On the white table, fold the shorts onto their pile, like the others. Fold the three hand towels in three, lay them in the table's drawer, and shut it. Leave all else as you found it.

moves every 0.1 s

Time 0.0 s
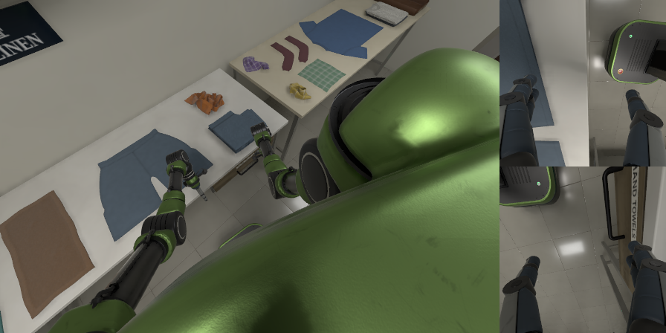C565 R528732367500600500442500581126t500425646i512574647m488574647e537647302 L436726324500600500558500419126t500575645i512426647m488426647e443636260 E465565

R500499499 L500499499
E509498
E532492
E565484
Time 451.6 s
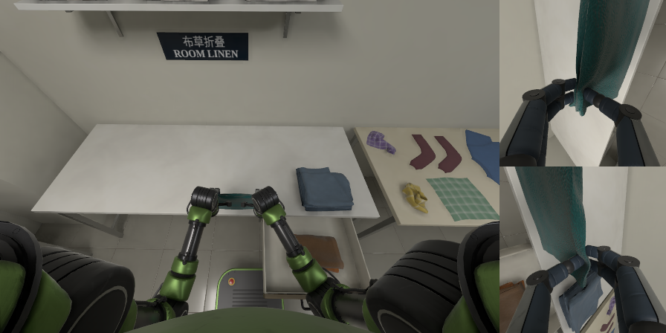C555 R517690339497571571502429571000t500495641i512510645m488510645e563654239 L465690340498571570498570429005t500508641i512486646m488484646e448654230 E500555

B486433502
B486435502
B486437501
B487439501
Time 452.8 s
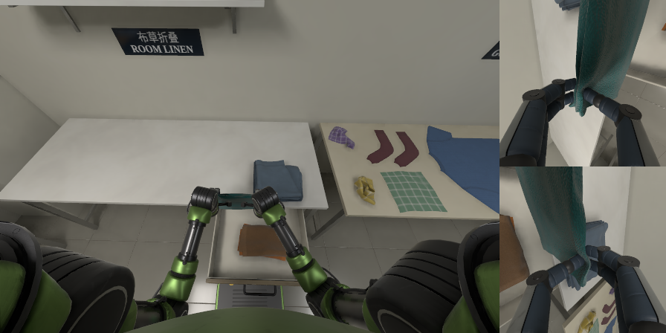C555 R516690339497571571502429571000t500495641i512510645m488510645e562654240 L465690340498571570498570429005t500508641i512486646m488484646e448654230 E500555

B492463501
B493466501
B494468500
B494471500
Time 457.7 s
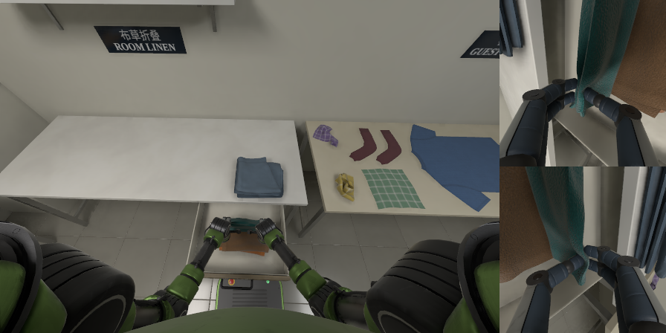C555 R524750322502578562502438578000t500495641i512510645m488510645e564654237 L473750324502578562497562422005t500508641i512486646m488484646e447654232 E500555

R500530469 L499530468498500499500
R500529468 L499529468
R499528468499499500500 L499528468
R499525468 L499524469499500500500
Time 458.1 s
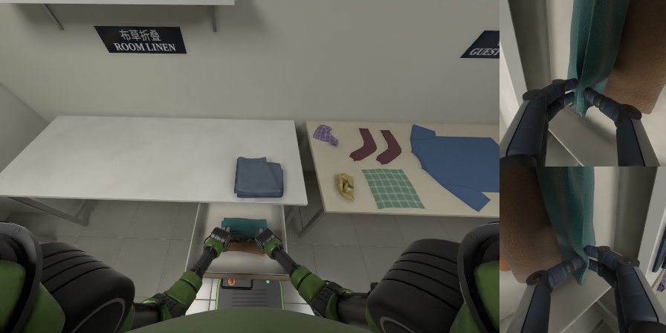C555 R524759313502579561502439579000t500495641i512510645m488510645e565654236 L473759314502579561498561421006t500508641i512486646m488485646e445653230 E500555

R499521471499500500500 L499521470
R500515475 L499515475
R500510481 L499511480m500523489
R501506487 L499506488
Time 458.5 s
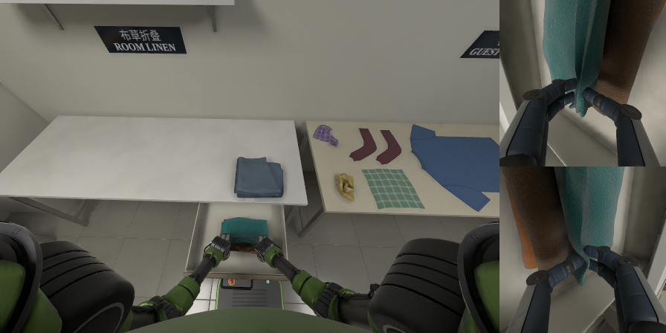C555 R524765305503579561502439579000t500495641i512510645m488510645e567654236 L473765306502580560498560420005t500508641i512486646m488485646e444653228 E500555

R500503493
hold
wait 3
L500500499
R500500499t500518490i500482491m500482491 L500500498
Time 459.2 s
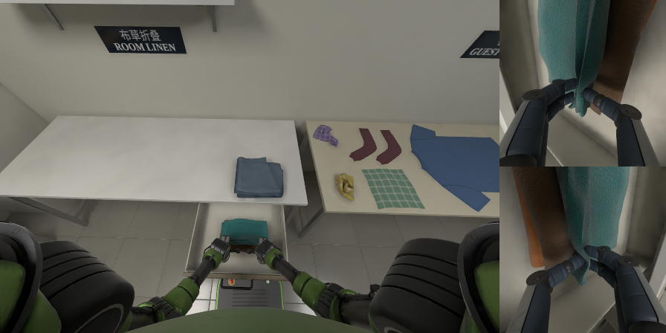C555 R524766303502580560502440580000t500495641i512510645m488510645e567654236 L473766305502580560498560420005t500508641i512486646m488485646e443653228 E500555

R501500498t500516491i500484492m500483492 L501500498501500500500
R501501497501499500500t500515492i500484493m500484493 L501500497t500481490i500520491m500522490
R501501497502499500500t500510496i500489496m500489495 L501501497502500500500t500484492i500518492m500520491
R501501497t500497501i500499499m500499499 L500501496502500500500t500485493i500516493m500518492
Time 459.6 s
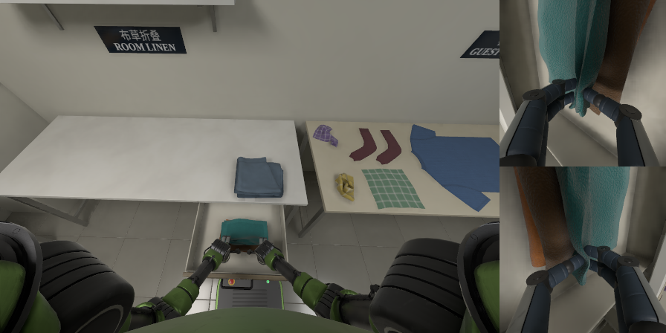C555 R524766302502579561502439579000t500494641i512510645m488510645e568654235 L473766304502579561498561421006t500508641i512486646m488485646e443653227 E500555

R500501497502500500500t500489504i500506501m500506501 L500501496502500500500t500490496i500512495m500514494
R500500497t500487504i500508501m500507501 L500500496502500500500t500503502i500502499m500504498
R500500497t500485504i500510502m500510501 L500500497t500511504i500496500m500497500
Rt500492502i500506501m500506501 Lt500513504i500494501m500496500
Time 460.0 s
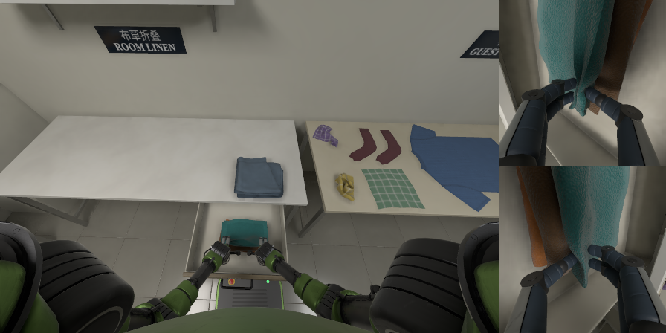C555 R524766302502578562502438578019t500481645i512517646m488517646e568654235 L473766303502578562498562422013t500514644i512484646m488483647e442653227 E500555

R500500498t500495500i500505500m500505500 L500500498t500512502i500492500m500494500
R500499498 Lt500508501i500495500
Lt500502500i500498500m500498500
Rt500497500i500504500m500504500 Lt500502500i500497500m500497500
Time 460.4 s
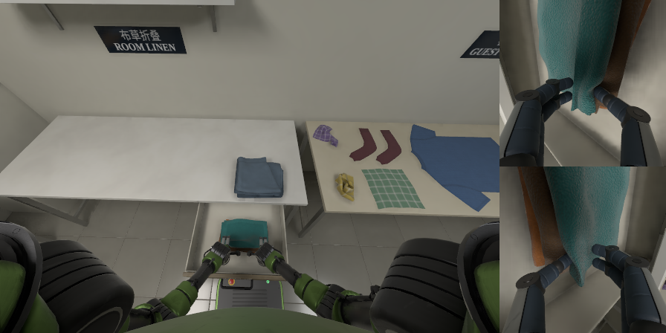C555 R524766301502578562502438578028t500477645i512522646m488522646e568654235 L473766303502578563498563422030t500525646i512478646m488478647e442653226 E500555

Ri500503500 L500499499
R500500498 Lt500501500
hold
Rt500496500i500503500m500503500 Lt500503500i500497500m500497500
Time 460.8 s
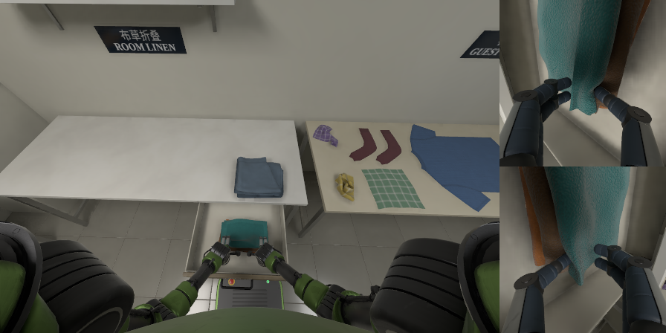C555 R524766301502578562502438578033t500475645i512525646m488525647e569654235 L473766302502578563498563422034t500526646i512475646m488475647e442653226 E500555

L500499499
L500499498
R500499499t500499500
Rt500497500i500503500m500503500 Lt500502500i500497500m500497500
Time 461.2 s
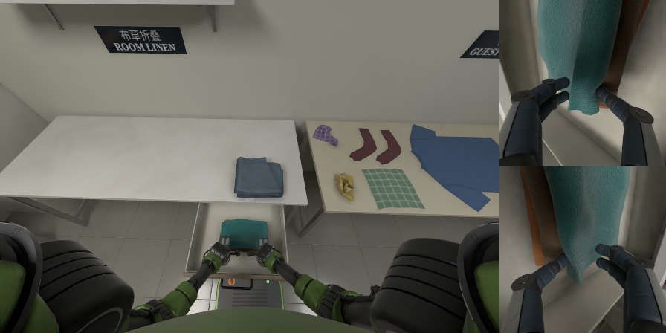C555 R524766301502578562502438578039t500471645i512527646m488527647e569654235 L473766302502578563498563422039t500529646i512473646m488473647e441653226 E500555

R500498497 L501498498
R500495494t500498500 L500495495
R500485488499500501500 L500485488498500500500
R500474482497500501500t500499500i500501500m500501500 L499474482497500500500t500502500i500499500m500499500
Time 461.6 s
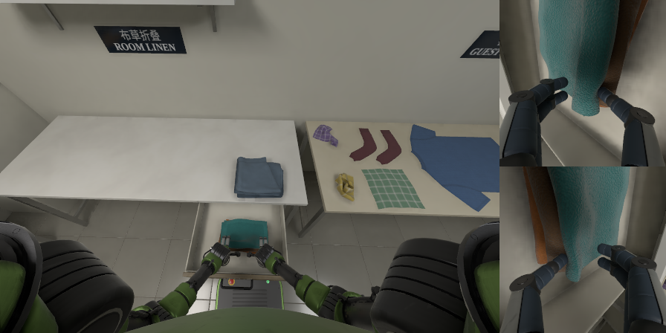C555 R524765299502578562502438578044t500469645i512530647m488530647e570653233 L473765301502578562498562422043t500531646i512470646m488470647e440652224 E500555

R500465478495500501500i500501500 L499465477495500500500m500499500
R500461476494500500500t500497500i500503500m500502500 L499460476494500500500t500503500i500498500m500497500
R500459477493500500500t500498500m500502500 L500458477493500501500i500498500
R500458479492500500500t500498500m500502500 L500458478492500501500
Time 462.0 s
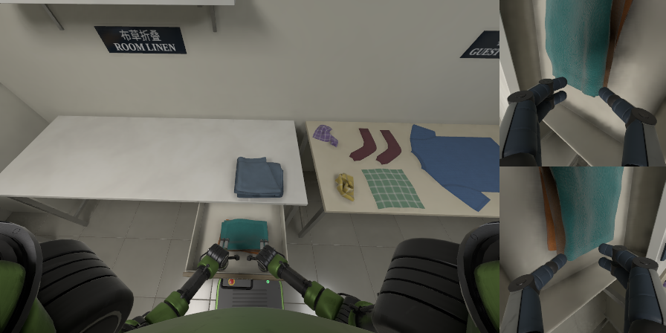C555 R524754293502582557502443582048t500467645i512532647m488531647e578652228 L473753294502582558498558418048t500533646i512469646m488468647e434649216 E500555

R501457481492500500500 L499459481493500501500
R504457482493500500500m500501500 L499462482494500500500t500499500m500501500
R509458482495500500500 L498465483m500501500
R516460483 L498467484
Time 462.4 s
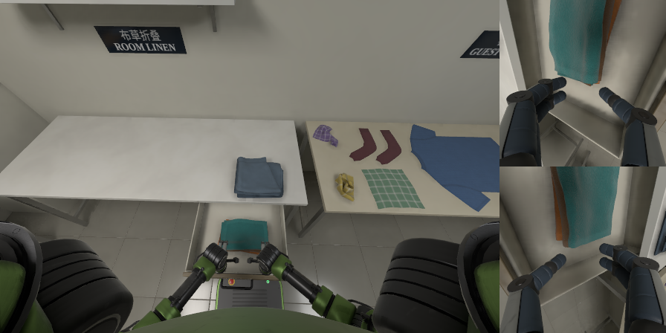C555 R525740286501586551502449586050t500466645i512533647m488532647e585649222 L473741288501586552498552414048t500533646i512468646m488468647e429646210 E500555

R522462484498500500500 L498470487499500500500i500501500
R527465486498500500500 L497473488499500500500t500499500
R531467488498500500500 L497477490m500501500
R534470489498500500500 L496480492
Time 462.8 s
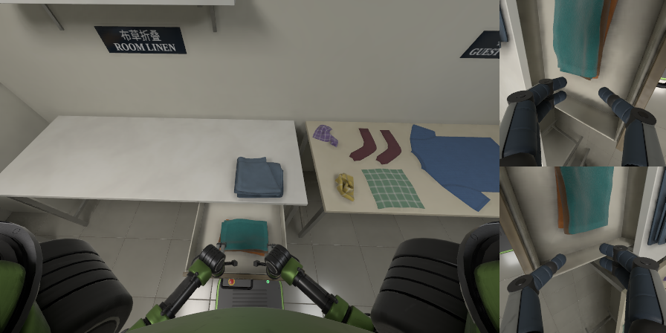C555 R532729282501587549502451587050t500466645i512533647m488533647e591645214 L472732284502586551497551414047t500532646i512469646m488468647e424643206 E500555

R534473491 L496484494499500500500t500499500i500501500m500501500
R532478493499500500500 L497487496m500501500
R526483495 L498491497
R520488497 L498494498
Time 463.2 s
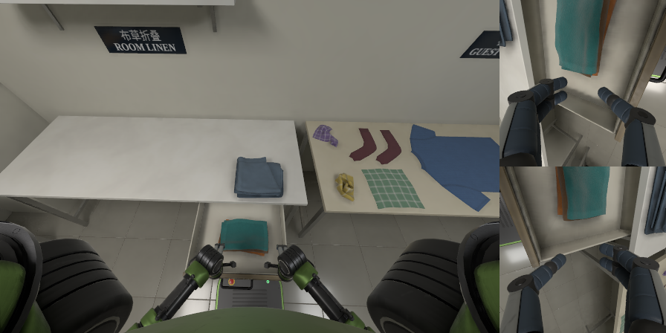C555 R542721280501588547503453588050t500466645i512533647m488533647e590640202 L471728283502587550498550413045t500532646i512469646m488469647e423642204 E500555

R512492498499500499500
hold
hold
R501500500
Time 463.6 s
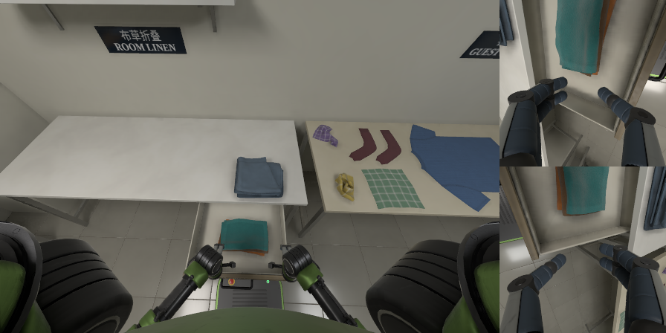C555 R545719279501589547502453588050t500466645i512533647m488533647e588638198 L470727282502587550498550413045t500532646i512469646m488469647e423641204 E500555

hold
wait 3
R501500501
hold
hold
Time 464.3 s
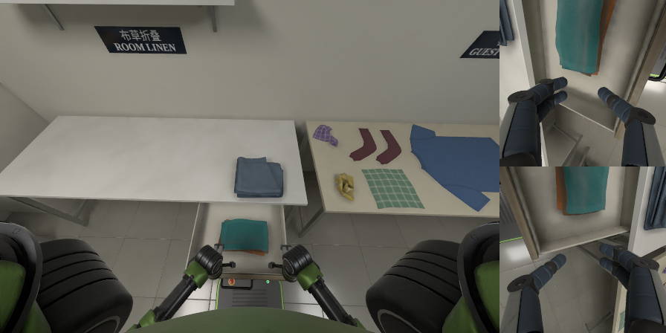C555 R545719279501589546502453589050t500466645i512533647m488533647e588639198 L470727282502587550497550413045t500532646i512469646m488469647e423641204 E500555

hold
R500500501
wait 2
B499499500
B493498499
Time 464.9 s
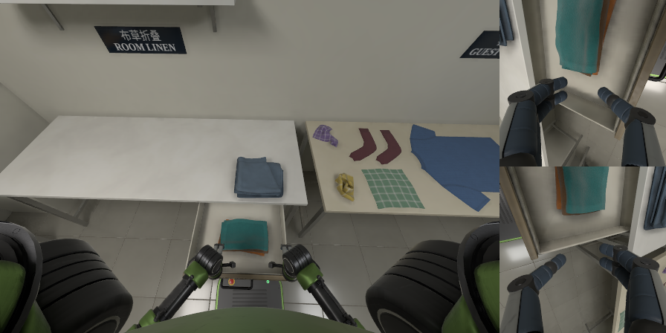C555 R546720279501589546502454589050t500466645i512533647m488533647e588639198 L470727282502587550497550413045t500532646i512469646m488469647e423641203 E500555

B482495498
R501500498 B469491497
B457487496
B447484495
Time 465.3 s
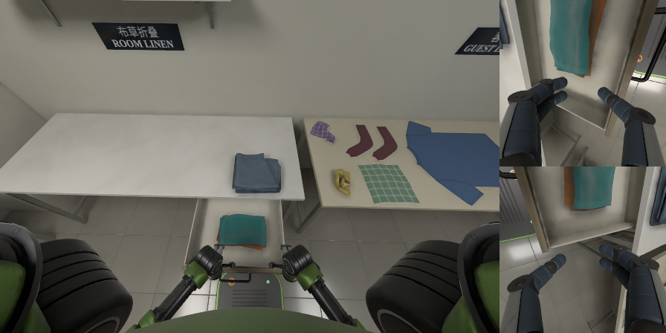C555 R546720278502589546502454589050t500466645i512533647m488533647e589638195 L471727280502587549498549413045t500532646i512469646m488469647e423641201 E500555

B441483495
B438482495
B439482495
B443483494
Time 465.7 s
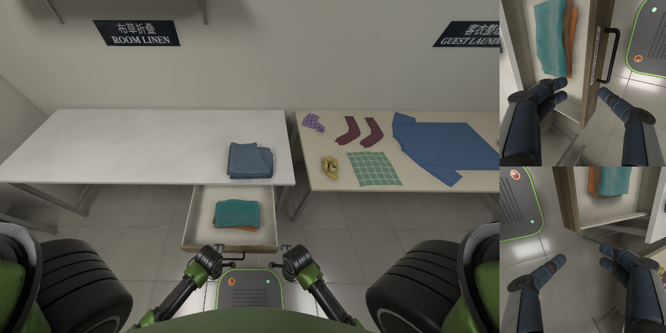C555 R545720280501588547502453588050t500466645i512533647m488533647e587639199 L470727283501586550498550414045t500532646i512469646m488469647e422642205 E500555

B449485495
B458488496
B469491497
B481495498
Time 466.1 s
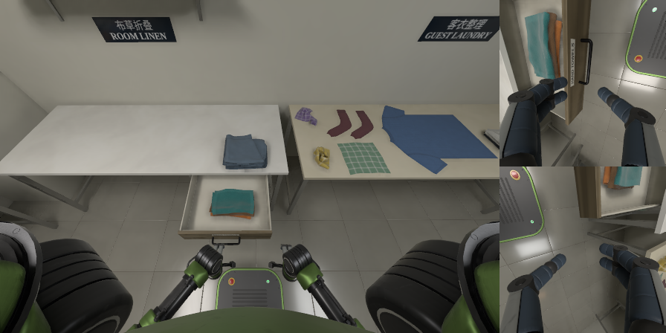C555 R545720281501588547502453588050t500466645i512533647m488533647e587639200 L470727283501586550497550414045t500532646i512469646m488469647e422642206 E500555

hold
hold
hold
hold
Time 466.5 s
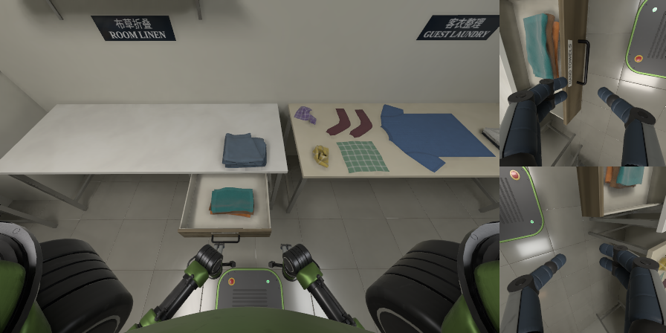C555 R546720280501589546502454589050t500466645i512533647m488533647e587639198 L470727282502587550498550413045t500532646i512469646m488469647e423642203 E500555

hold
hold
hold
hold
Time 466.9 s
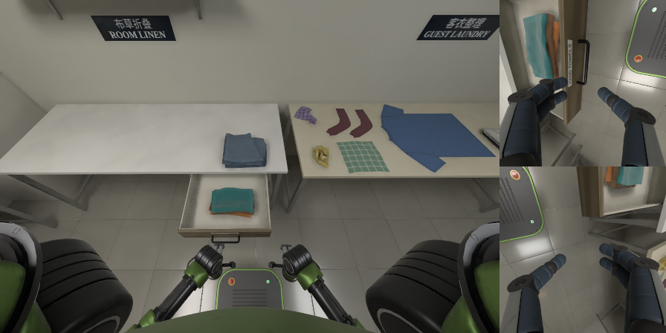C555 R546720280501588547502453588050t500466645i512533647m488533647e587639198 L470727282502587550497550413045t500532646i512469646m488469647e423641204 E500555

hold
hold
R500501501 L500501501
R500504500e500504500 L500504500e500504500
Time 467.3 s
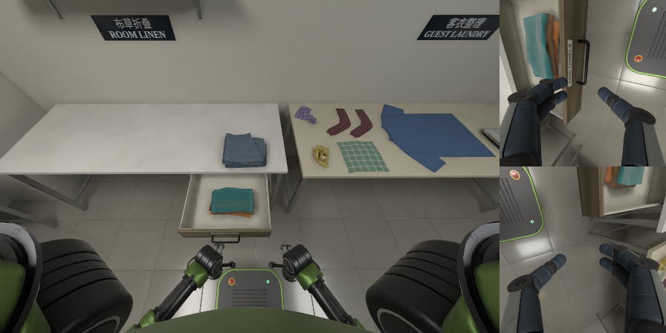C555 R546720279501589546502454589050t500466645i512533647m488533647e587639198 L470727282502587550497550413045t500532646i512469646m488469647e423641203 E500555

R500510500e500510500 L500510499e500510500
R500517500e500518500 L500517499e500518500
R500524500e500524500 L500524500e500524500
R500530500e500528500 L500530500e501528501
